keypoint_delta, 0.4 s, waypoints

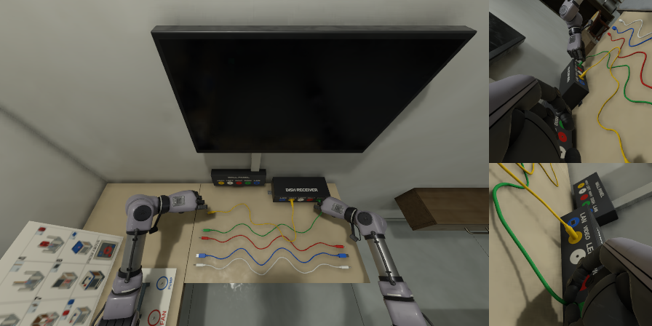R 372 779 281, -1 88 47, -91 -20 36, 0, tips 14 38 108, 21 52 110, 5 45 62, -12 43 56, -28 40 51. L -190 666 243, 27 91 31, -95 30 -8, 10, tips 16 -29 108, 22 -64 109, 5 -43 74, -11 -40 66, -27 -38 59. Base. Head 0 55. Camera 809, 0 82 57, 100 0 0

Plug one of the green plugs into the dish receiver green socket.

R500499508500494513500493512t503512495i499489493m500499500r500499500l500500500 L500499502495502500504499501t500500500i500500500m500500500r500500500l500500500 B500500500
